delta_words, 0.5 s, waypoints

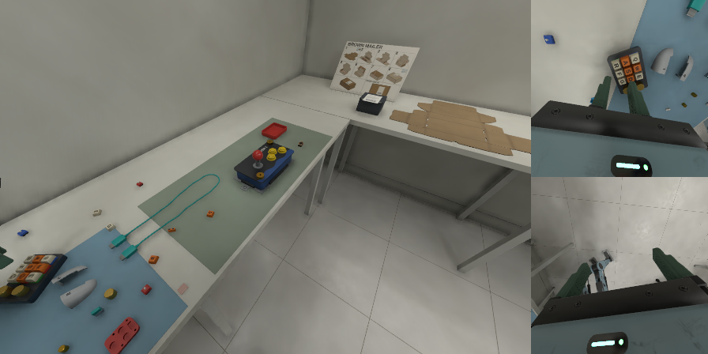R 498 250 114, 0 100 1, 95 1 -30, 110. L -539 377 168, 1 100 0, 86 -1 -50, 30. Base. Head 0 43. Camera 460, 0 68 73, 100 0 0

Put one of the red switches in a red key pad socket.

L left 98 away 137 tipaway 0 E500500
